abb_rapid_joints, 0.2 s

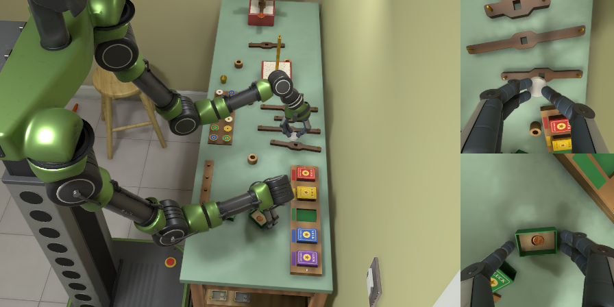R joints -26 24 69 39 -105 77, 512 59 784, 0 0 -100, 71 -71 0, 72, tips 0 -45 146, 12 45 147, -12 44 147. L joints 21 20 85 23 -72 144, 624 385 842, 0 0 -100, 97 -25 0, 15, tips 0 15 145, 12 -16 147, -12 -17 147. Torso joints 610. Base. Camera 485 -885 2259, -5 63 -77, 100 7 0
T_ROB_R: MoveAbsJ [-25.5,24.1,69.4,38.9,-105.2,77.0], vmax, fine, tool0;
T_ROB_R: g_MoveTo 72.4;
T_ROB_R: Set_thumb [0.0,-45.2,145.6];
T_ROB_R: Set_index [11.5,44.5,147.0];
T_ROB_R: Set_middle [-11.5,44.2,146.7];
T_ROB_L: MoveAbsJ [21.0,20.3,85.1,23.2,-72.2,143.9], vmax, fine, tool0;
T_ROB_L: g_MoveTo 14.9;
T_ROB_L: Set_thumb [0.0,15.4,145.4];
T_ROB_L: Set_index [11.5,-16.4,146.7];
T_ROB_L: Set_middle [-11.5,-16.8,146.6];
Set_torso [609.6];
Set_base [0.0,0.0,0.0];

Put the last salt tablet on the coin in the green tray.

T_ROB_R: MoveAbsJ [-25.6,24.1,68.9,38.7,-104.7,76.7], vmax, fine, tool0;
T_ROB_R: g_MoveTo 67.9;
T_ROB_R: Set_thumb [0.0,-41.9,145.6];
T_ROB_R: Set_index [11.5,42.3,147.0];
T_ROB_R: Set_middle [-11.5,41.1,146.7];
T_ROB_L: g_MoveTo 0.0;
T_ROB_L: Set_thumb [0.0,6.6,141.9];
T_ROB_L: Set_index [11.5,-9.3,144.0];
T_ROB_L: Set_middle [-11.5,-9.7,143.9];
Set_base [0.0,0.1,0.0];
